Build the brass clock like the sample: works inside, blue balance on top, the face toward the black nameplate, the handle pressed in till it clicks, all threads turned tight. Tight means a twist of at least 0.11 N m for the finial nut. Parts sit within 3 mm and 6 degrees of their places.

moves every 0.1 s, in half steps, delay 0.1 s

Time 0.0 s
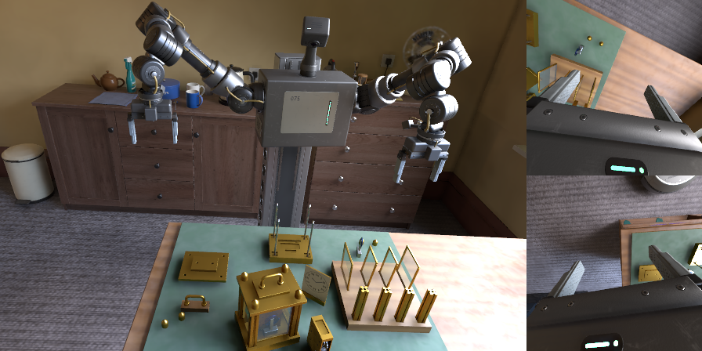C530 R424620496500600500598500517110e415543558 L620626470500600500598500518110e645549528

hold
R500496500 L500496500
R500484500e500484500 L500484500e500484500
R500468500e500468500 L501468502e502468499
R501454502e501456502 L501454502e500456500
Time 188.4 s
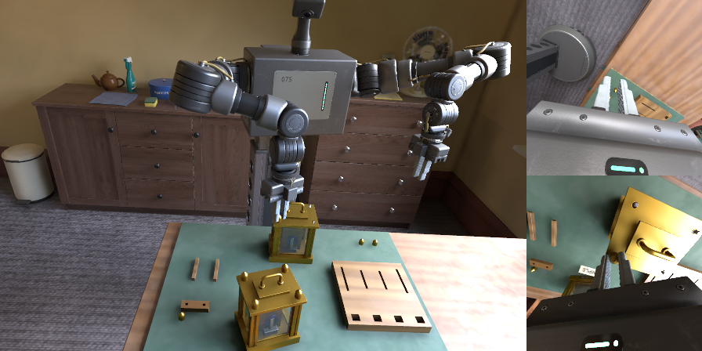C530 R521651449500600500585500552015e465560445 L635637496500600500539500408014e681548531

hold
R500496500500450500510
R500498500500400500509
R498498501501382502500e505484502
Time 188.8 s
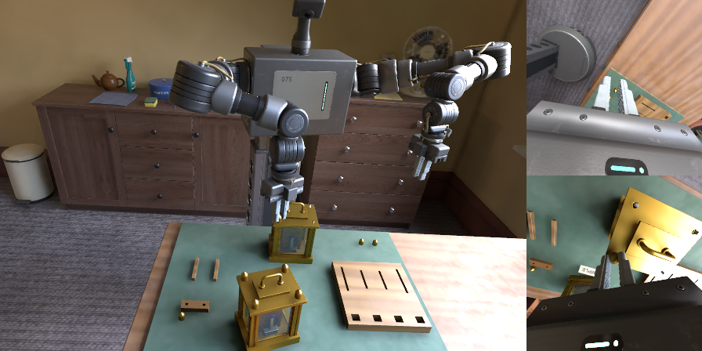C530 R521651449500600500577500564019e465560445 L635637496500600500539500408014e681548531

R499502503501382502500
R501502502500384500500
R500500500500384500500e503486503
R497498499500386500500
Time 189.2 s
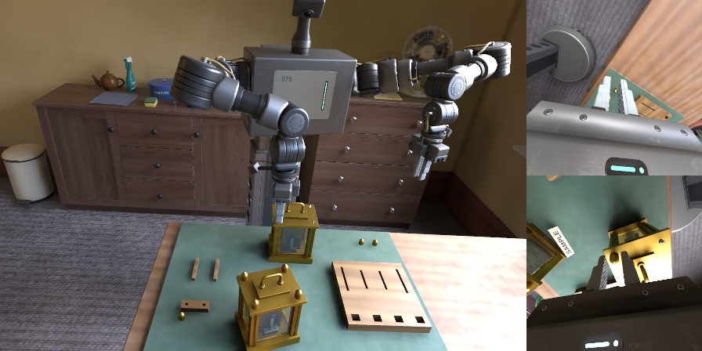C530 R521651449500600500498500600024e466557446 L635637496500600500538500408014e681548531

R500500500500384500500
R499500503500384500500e506484504
R501500502500382500500
R500498500500384500500
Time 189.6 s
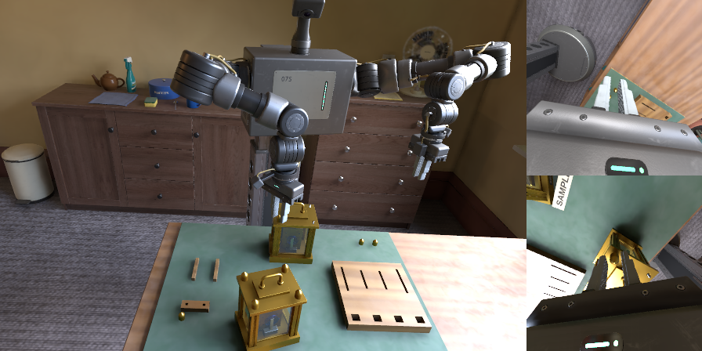C530 R521651449500600500422500562024e467554447 L635637496500600500539500408014e681548531

R500500500500384500500e506486504
R500500500500382500500
R500498500500384500500
R500500500500384500500e503486503
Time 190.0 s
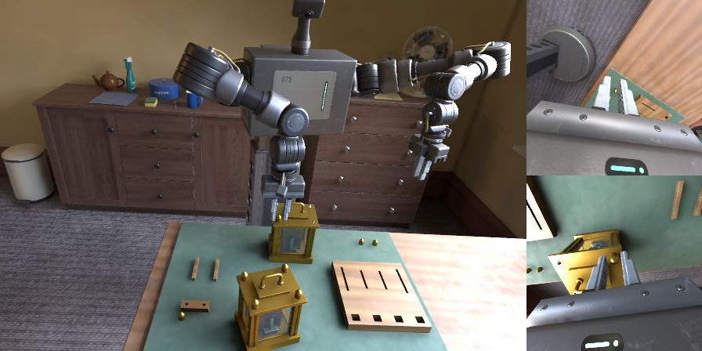C530 R521651449500600500402500479024e468551447 L635637496500600500539500408014e681548531

R498500501500384500500
R500498500500384500500
R500500500500382500500e506484504
R500500500500382500500
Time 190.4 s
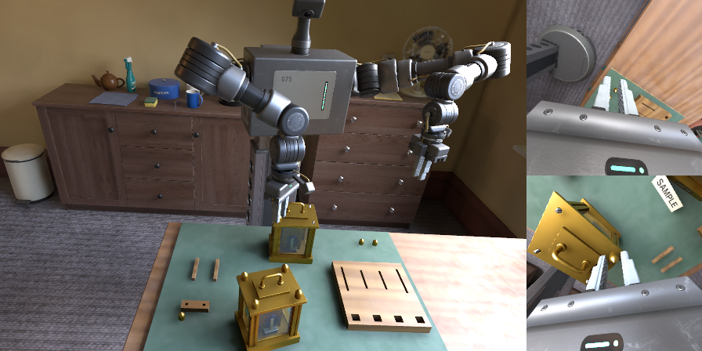C530 R521651449499600500465500406024e470548449 L635637496500600500539500408014e681548531

R500500500500384500500
R500500500502384499500e504486505
R498500501500384500500
R500498500500384500500
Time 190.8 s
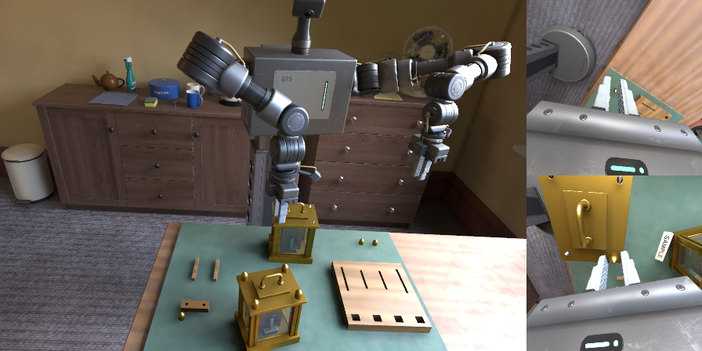C530 R521651449500600500550500414024e471545450 L635637496500600500539500408014e681548531

R500498500500382500500e509484507
R500500500500384500500
R500500500500392500476
R500498500500434500500
